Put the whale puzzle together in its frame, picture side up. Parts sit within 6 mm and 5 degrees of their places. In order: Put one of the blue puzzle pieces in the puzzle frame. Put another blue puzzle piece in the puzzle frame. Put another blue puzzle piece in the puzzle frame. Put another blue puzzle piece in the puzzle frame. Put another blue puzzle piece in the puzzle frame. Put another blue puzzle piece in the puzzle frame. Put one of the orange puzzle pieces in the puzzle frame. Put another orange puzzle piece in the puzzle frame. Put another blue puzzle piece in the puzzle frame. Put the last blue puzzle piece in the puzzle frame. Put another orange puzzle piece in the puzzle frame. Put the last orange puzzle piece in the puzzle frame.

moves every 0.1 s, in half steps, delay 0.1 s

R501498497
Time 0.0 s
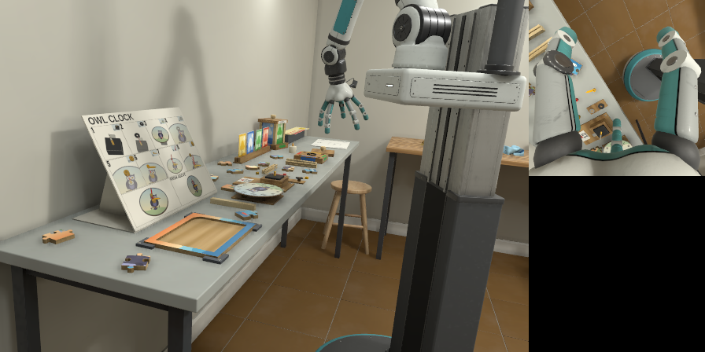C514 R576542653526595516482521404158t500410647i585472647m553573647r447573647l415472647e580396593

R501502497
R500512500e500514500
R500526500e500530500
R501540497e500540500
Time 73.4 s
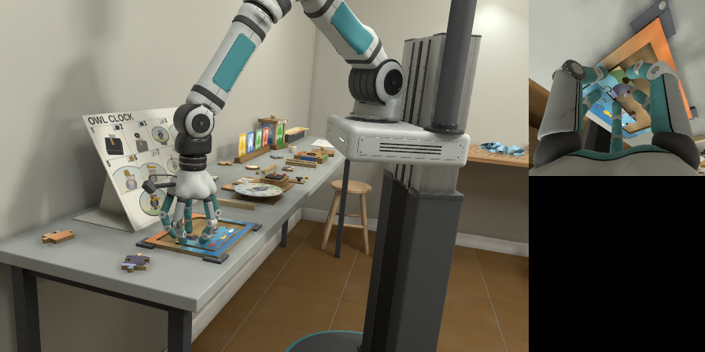C514 R465591476500600500520500598061t500461646i536488646m523531646r478531647l464488647e517447510

R498480496500434500500r497503500l496499500
R495478494499430503500
R492480493498430505500
R493482490497430508500
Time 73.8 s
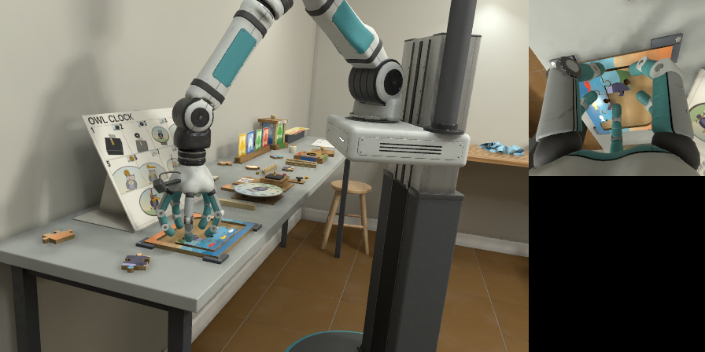C514 R464587475499600500477500597068t500458646i540487646m525534646r475534647l460487647e519445511

R492482488496428511500
R492482488495428513500
R492482488497430517500
R490484487499430518500
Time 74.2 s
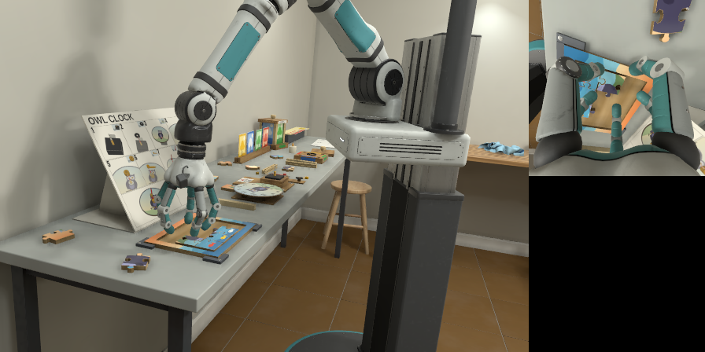C514 R461583471490599494426497567069t500458646i540487646m525534646r475534647l460487647e521442511

R490486487499430518500
R490488487501430517500
R490488487504430518500
R491490484507430516500
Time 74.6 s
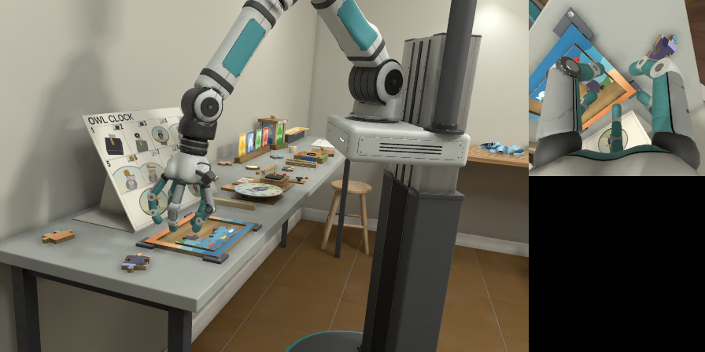C514 R458581468482598488403485520069t500458646i540487646m525534646r475534647l460487647e523441512

R491492484509432516500
R489494485509432516500
R489494485509432516500
R489494485513432514500
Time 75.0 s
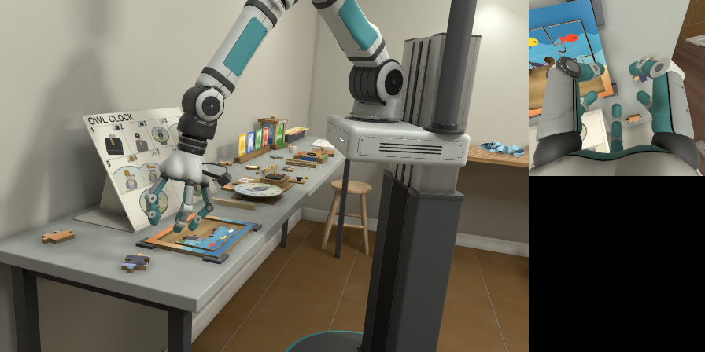C514 R456580465479597485406475475069t500458646i540487646m525534646r475534647l460487647e523441511

R488496483515432513500
R488498483515432513500
R489498485516432510500
R489498485517430508500
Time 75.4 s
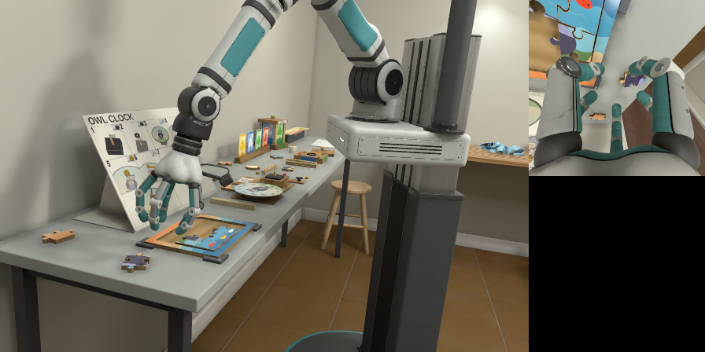C514 R453580460478596484439474426069t500458646i540487646m525534646r475534647l460487647e522443510

R488500483519430507500
R488504483518432505500
R488504483518432505500
R489504485517430503500
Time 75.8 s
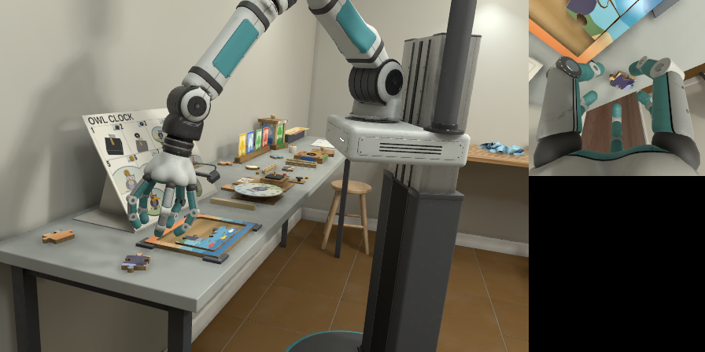C514 R450581456482597487485484402069t500458646i540487646m525534646r475534647l460487647e520447507

R487504486518430501500
R487506486516430497500
R488508483515430495500
R489510485517430494500
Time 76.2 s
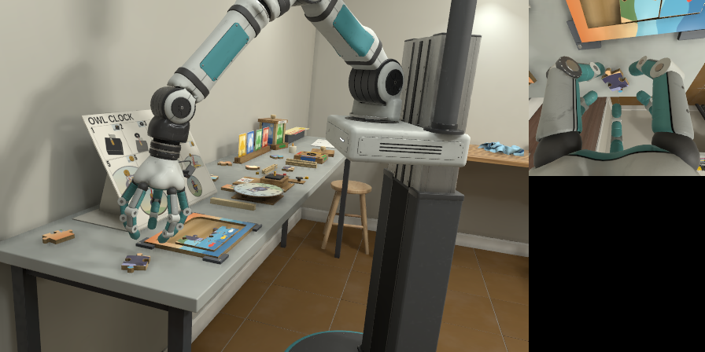C514 R447582453488599490531495405069t500458646i540487646m525534646r475534647l460487647e516453504

R489512485516430493500
R489512485512430492500
R490514487510430493500
R493514490506430495500
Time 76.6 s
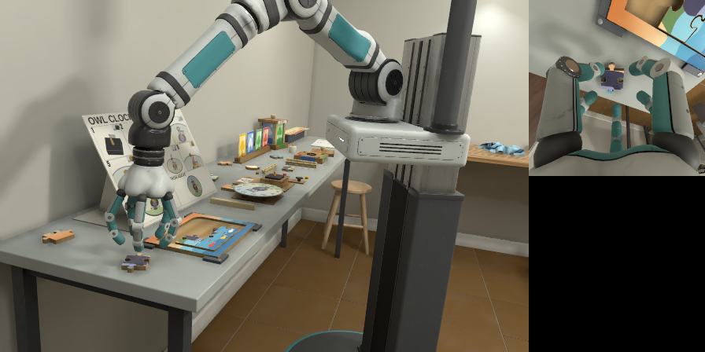C514 R444586450498600498579501438069t500458646i540487646m525534646r475534647l460487647e512463500

R494512492505428496500
R496510495501428497500
R498508496500432500500
R500506500500442500500
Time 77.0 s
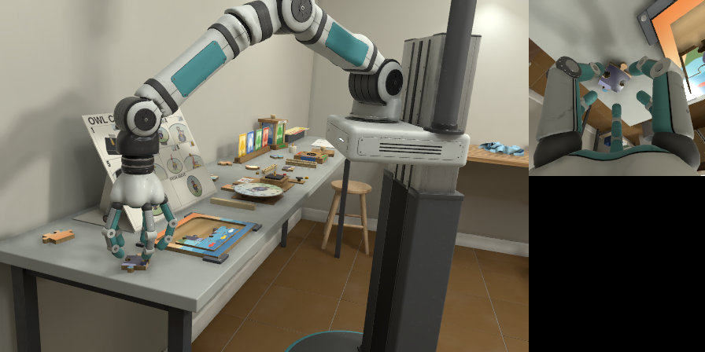C514 R443589448501600500598499481069t500458646i540487646m525534646r475534647l460487647e510468499

R500502500498454501500
R501504502498474501500
R501506502
hold
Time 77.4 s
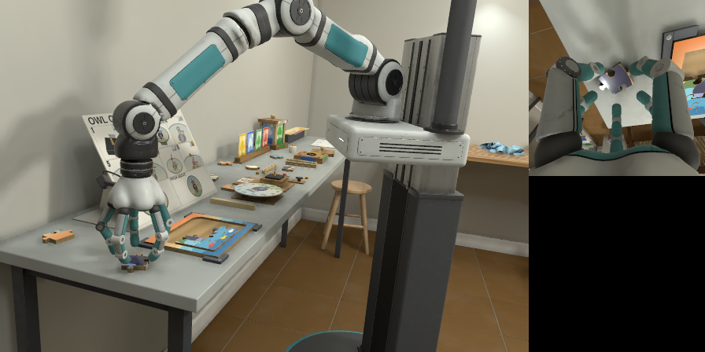C514 R443590448500600500600500509069t500458646i540487646m525534646r475534647l460487647e510469498

hold
hold
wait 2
R499506503500502500500
R498512501500504500500
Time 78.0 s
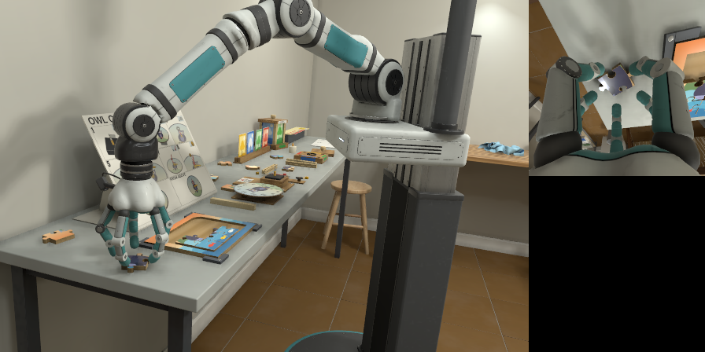C514 R443591448500600500600500508069t500458646i540487646m525534646r475534647l460487647e510470498

R498514501500504500500
R500512500
R501512502
R501508502
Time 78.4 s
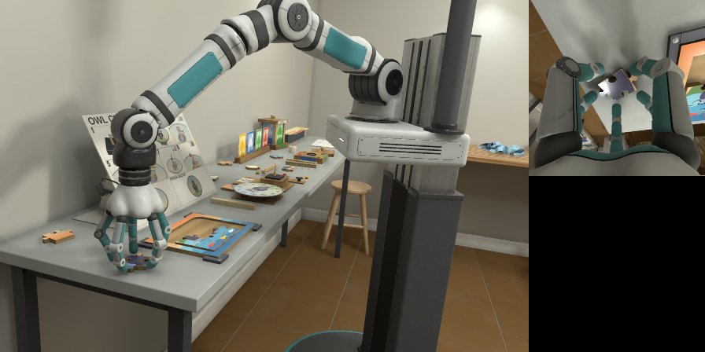C514 R442595447500600500600500506069t500458646i540487646m525534646r475534647l460487647e509473498

hold
hold
Rt500501500i499501500m499499500r501499500l502500500
Rt500505500i496502500m497496500r503496500l505501500
hold
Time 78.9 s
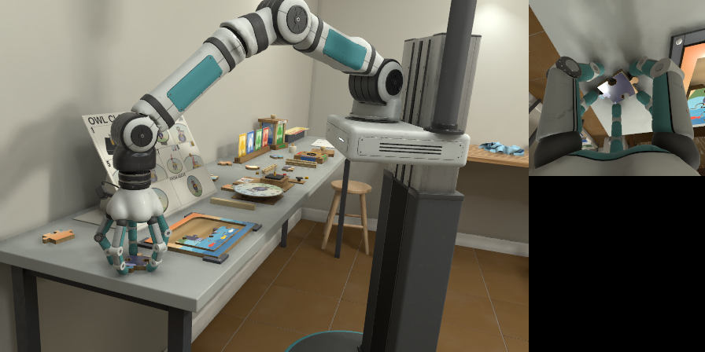C514 R442595447500600500600500506068t500458646i540487646m525534646r475534647l460487647e509473498

R503498503t500504500i496501500m497496500r503496500l505502500
Rt500504500i496501500m497496500r503496500l505502500
Rt500504500i501500500m500501500r501500500l500501500
Rt500504500i501500500
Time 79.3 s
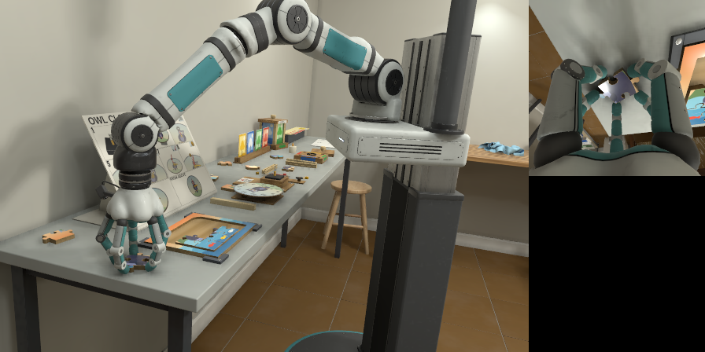C514 R442595447500600500600500506058t500464646i536488647m522531647r478530647l464488647e509473498

Rt500504501m501501500
Rt500504500
Rt500505500
Rt500506500
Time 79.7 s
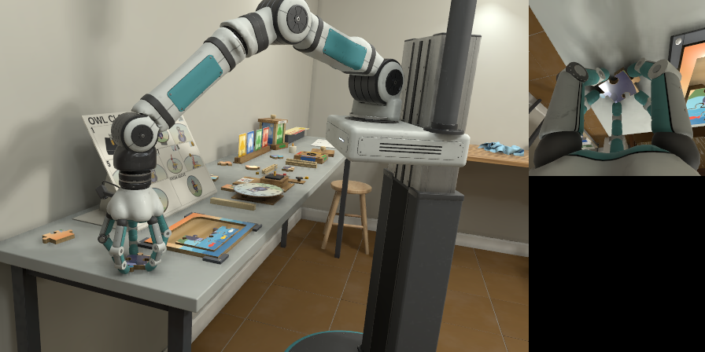C514 R442595447500600500600500506056t500469647i537487647m523532647r478531647l464488647e509473498

Rt500501500m500499500r500499500l501500500
Rt500501499i497501499m498496499r502496499l504501499
Rm497496499
Rt500503499i496502499m496495499r503495499l504502499
R501498502m497496499
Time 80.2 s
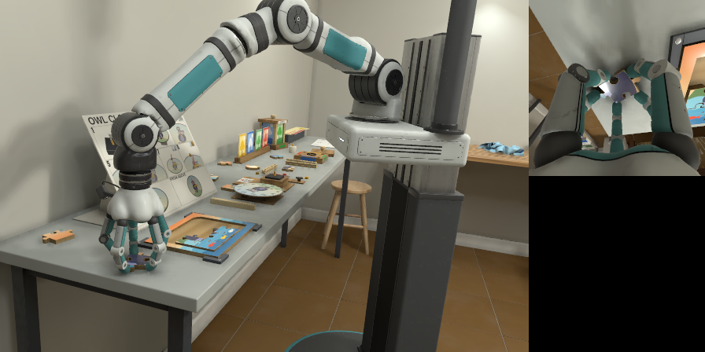C514 R442595447500600500600500506053t500471647i536488646m522531647r479530647l465488646e509473498

hold
R501498502500504500500
R501492502500518500500
R502486504500536500500
R503476503501552502500
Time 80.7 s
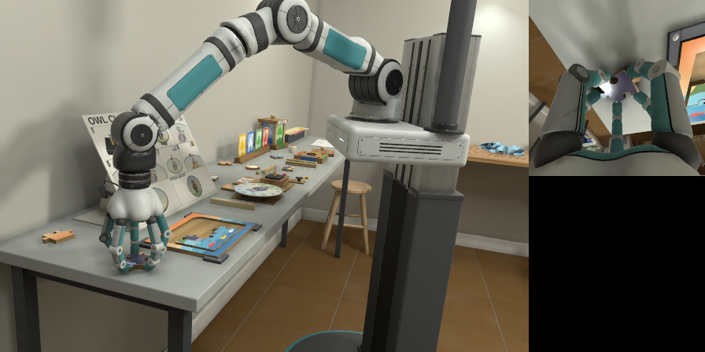C514 R442594448500600500600500492053t500471647i536488646m522531647r479530647l465489646e509472498

R505472506500564500500
R508470507500570500500
R508468512498570501500
R511468515497570503500
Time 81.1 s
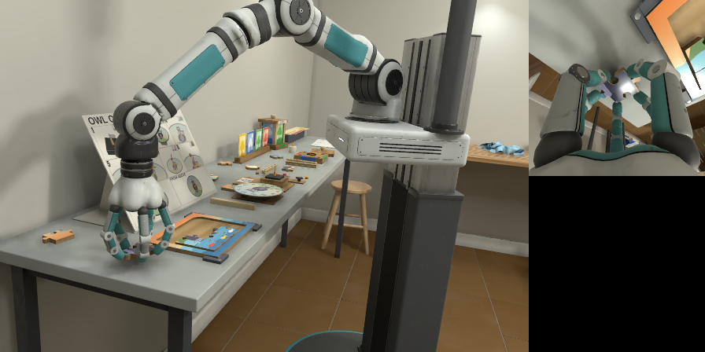C514 R443588449500600500584500445053t500471647i536488646m521531647r479530647l465489646e511467499

R512468517494570505500
R515470518489570509500
R516470521484570514500
R517472523478570514500
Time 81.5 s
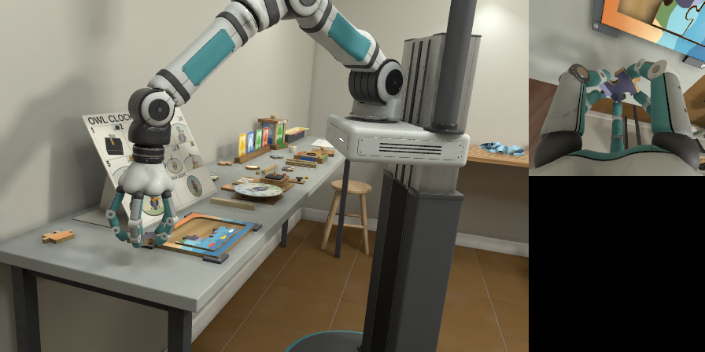C514 R445582452491599494545498411053t500471647i536488646m521531647r479530647l465489646e515455503

R520474524474570514500
R520476526471570513500i498503500m499496499r501495499
R520478526472568511500
R520484528473566503500
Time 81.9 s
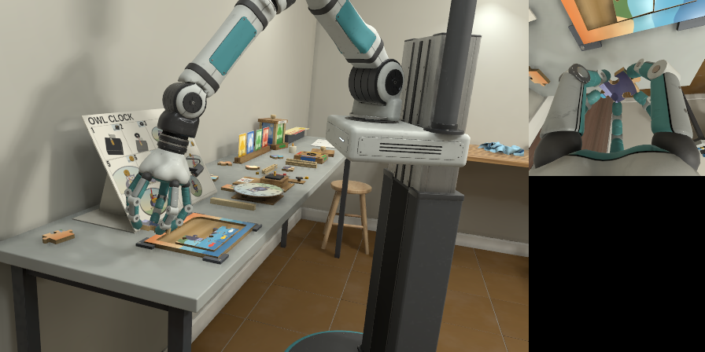C514 R449577457475595482495480402053t500471647i536488647m522531647r479530647l465489646e522443509

R520488528472566497500
R519492527475566494500
R519494527478566490500
R520496526480566485500
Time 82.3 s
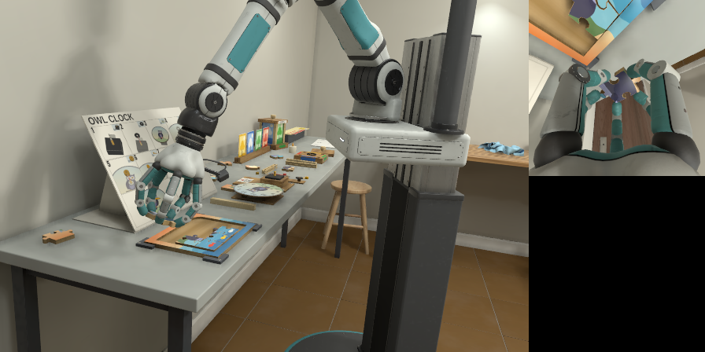C514 R453576463469593479444464425053t500471647i536488647m522531647r478530647l465489647e525438513

R519498527481566482500
R520500528481566482500
R520500528481566482500
R519498527482566484500
